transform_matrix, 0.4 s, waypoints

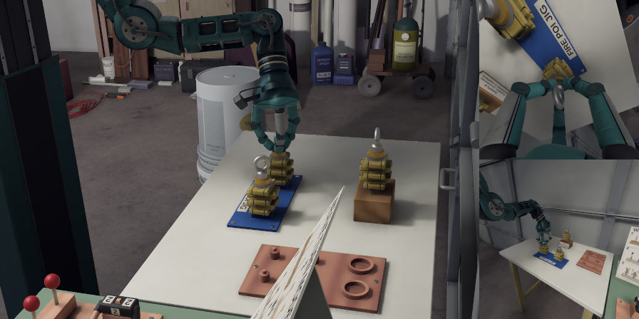R 493 144 101, -1 1 -100, -61 79 1, 14, tips 0 -13 151, 11 7 152, -17 10 153. Base. Camera 1071 -977 647, -47 78 -42, 87 49 -5
matrix: -0.795 -0.607 -0.006 0.493 -0.607 0.795 0.013 0.144 -0.003 0.014 -1.000 0.101; gripper: 0.014; thumb: 0.000 -0.013 0.151; index: 0.011 0.007 0.152; middle: -0.017 0.010 0.153
base: 0.000 0.000 0.000

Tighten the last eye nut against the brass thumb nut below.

matrix: -0.888 -0.459 0.001 0.494 -0.459 0.888 0.006 0.141 -0.004 0.005 -1.000 0.101; gripper: 0.016; thumb: 0.000 0.009 0.137; index: -0.016 -0.009 0.130; middle: 0.017 -0.009 0.128
